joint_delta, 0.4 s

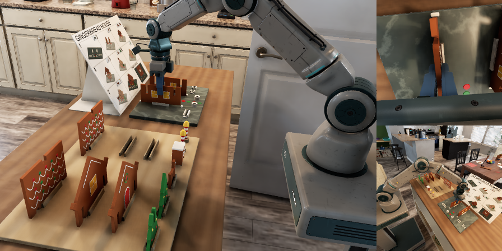R joints 18 49 -17 74 13 61 -35, 604 -294 67, -4 0 -100, -2 -100 0, 6. Torso joints 524. Base. Camera 363 773 513, 11 -88 -47, -99 -15 6

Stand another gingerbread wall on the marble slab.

R506488507530510461488494 B500500500
